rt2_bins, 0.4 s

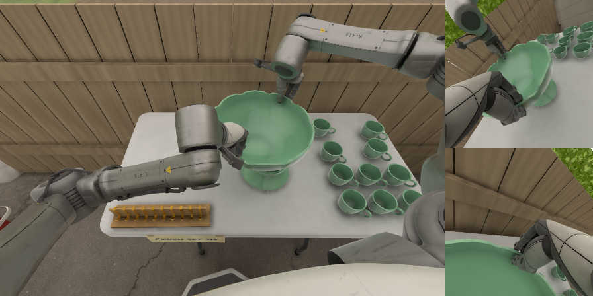R 649 -386 254, 1 1 -100, 65 -76 0, 0, tips 17 40 134, 25 56 135, 6 56 136, -12 53 132. L 441 -137 255, 0 1 -100, -65 76 0, 1, tips 17 -41 134, 23 -58 135, 6 -59 136, -11 -61 131. Base. Head -15 52. Camera 131 -24 724, 59 -16 -79, -26 -97 0

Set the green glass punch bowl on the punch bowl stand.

0 110 94 127 128 128 124 255 127 127 128 128 128 128 128 128 128 128 128 128 114 97 127 127 129 124 255 128 128 128 129 127 128 128 128 128 128 128 128 128 128 128 128 128
